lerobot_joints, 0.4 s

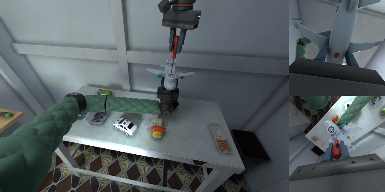R joints 148 25 -126 112 136 -71 91, 622 -27 539, 3 1 -100, 47 88 2, 22. L joints 66 27 -92 106 -115 -97 99, 650 -28 395, -1 0 100, 0 100 0, 51. Torso joints 664. Base. Head 9 39. Camera 148 14 684, 76 13 -64, 16 -99 0
{"right_j1.pos": 148.1, "right_j2.pos": 25.1, "right_j3.pos": -125.6, "right_j4.pos": 112.3, "right_j5.pos": 136.1, "right_j6.pos": -70.8, "right_j7.pos": 90.5, "right_grip.pos": 20, "left_j1.pos": 66.4, "left_j2.pos": 26.9, "left_j3.pos": -92.2, "left_j4.pos": 105.6, "left_j5.pos": -114.6, "left_j6.pos": -96.7, "left_j7.pos": 99.4, "left_grip.pos": 47, "t1.pos": 664.5, "forward.pos": 0.0, "left.pos": 0.0, "turn_left.pos": 0.0, "pan.pos": 9.4, "tilt.pos": 39.0}

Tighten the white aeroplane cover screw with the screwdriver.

{"right_j1.pos": 152.4, "right_j2.pos": 21.9, "right_j3.pos": -130.9, "right_j4.pos": 111.7, "right_j5.pos": 141.2, "right_j6.pos": -67.9, "right_j7.pos": 118.5, "right_grip.pos": 0, "left_j1.pos": 66.5, "left_j2.pos": 26.9, "left_j3.pos": -92.0, "left_j4.pos": 105.8, "left_j5.pos": -114.3, "left_j6.pos": -96.5, "left_j7.pos": 99.3, "left_grip.pos": 38, "t1.pos": 665.1, "forward.pos": 0.0, "left.pos": 0.0, "turn_left.pos": 0.0, "pan.pos": 9.4, "tilt.pos": 39.0}
